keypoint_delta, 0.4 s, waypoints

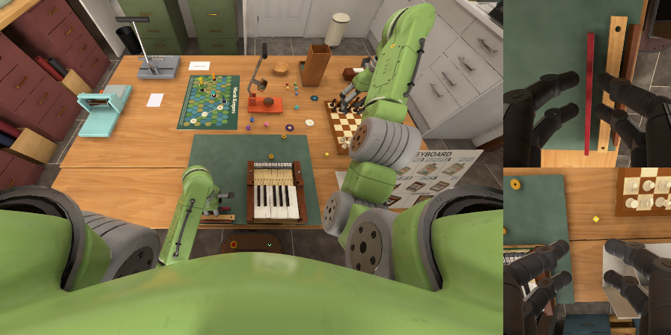R 376 462 485, 0 100 0, 100 0 0, 34, tips 18 -25 147, 18 25 147, -18 25 147, -18 -25 147. L -152 689 175, 0 100 0, 0 0 -100, 16, tips 18 16 146, 18 -16 147, -18 -16 146, -18 16 147. Base. Head 0 63. Camera 1565, 0 89 45, 100 0 0

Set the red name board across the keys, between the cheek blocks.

R500500500505500500496500500i500500500m500500500r500500500 L500545497498500500498500500t500500500i500500500m500500500r500500500 B500500500 E500499
